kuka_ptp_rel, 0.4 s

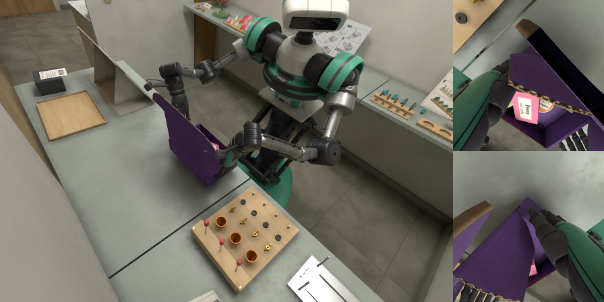R joints 56 26 -28 88 70 -100 126, 562 -75 968, 2 93 -38, 5 -38 -92, 31, tips 56 104 74, 27 144 96, 5 154 101, -18 146 95, -40 123 85. L joints 58 26 -32 85 72 -99 125, 561 63 963, -2 -93 -38, -5 -38 92, 29, tips 56 -104 74, 27 -143 97, 4 -153 102, -18 -145 97, -40 -123 85. Torso joints 238. Base. Camera 952 472 1574, -52 -45 -73, -73 67 11

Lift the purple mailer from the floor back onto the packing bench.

R: PTP_REL {A1 0.07, A2 -0.06, A3 -0.04, A4 -0.22, A5 -0.02, A6 0.02, A7 -0.10}
R: GRIP(14.3)
R: SET_index({index_x -0.4, index_y -3.5, index_z 3.6})
R: SET_ring({ring_x -1.0, ring_y 0.9, ring_z 0.2})
L: PTP_REL {A1 0.07, A2 -0.07, A3 -0.04, A4 -0.22, A5 -0.02, A6 0.02, A7 -0.10}
L: GRIP(14.6)
SET_base({forward 4.9, left 0.0, turn_left 0.01})
